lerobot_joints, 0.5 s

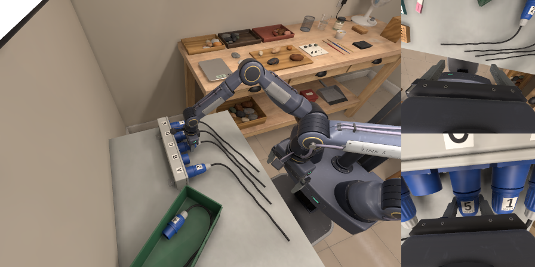R joints 33 48 8 74 -30 50 -4, 523 -459 42, 4 0 -100, -13 -99 0, 47. L joints -48 29 -4 89 -13 76 49, 374 -42 316, 0 0 -100, 0 -100 0, 110. Torso joints 448. Camera 764 99 906, -30 -55 -78, -89 45 2
{"right_j1.pos": 33.4, "right_j2.pos": 48.2, "right_j3.pos": 7.6, "right_j4.pos": 73.9, "right_j5.pos": -29.7, "right_j6.pos": 49.7, "right_j7.pos": -4.2, "right_grip.pos": 42, "left_j1.pos": -48.1, "left_j2.pos": 29.4, "left_j3.pos": -4.2, "left_j4.pos": 89.0, "left_j5.pos": -12.6, "left_j6.pos": 76.2, "left_j7.pos": 48.7, "left_grip.pos": 100, "t1.pos": 447.7}

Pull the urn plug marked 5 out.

{"right_j1.pos": 33.1, "right_j2.pos": 47.2, "right_j3.pos": 7.1, "right_j4.pos": 74.4, "right_j5.pos": -29.2, "right_j6.pos": 52.0, "right_j7.pos": -4.5, "right_grip.pos": 29, "left_j1.pos": -48.0, "left_j2.pos": 29.4, "left_j3.pos": -4.2, "left_j4.pos": 89.0, "left_j5.pos": -12.7, "left_j6.pos": 76.1, "left_j7.pos": 48.7, "left_grip.pos": 100, "t1.pos": 447.4}
